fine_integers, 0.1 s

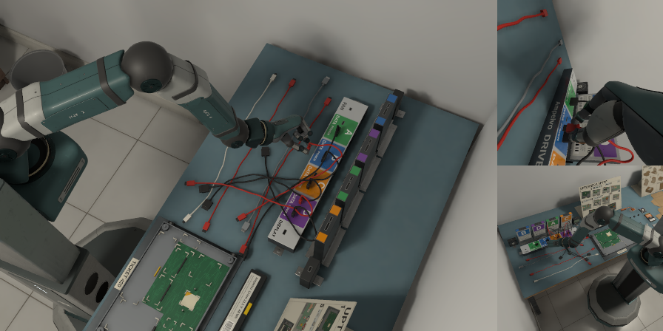R 439 -537 75, -4 -65 -76, 92 -32 21, 2, tips 9 32 125, 18 53 126, 7 45 63. Base. Camera -263 -757 1431, 39 23 -89, 37 -93 -7
43881,-53744,7495,21046,13871,-5645,203,876,3187,12538,1788,5310,12608,678,4470,6260,0,0,0

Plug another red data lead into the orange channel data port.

40012,-55478,7107,21768,12911,-5562,27,1596,5033,12058,1883,4110,12163,677,4472,6251,-18,0,-1
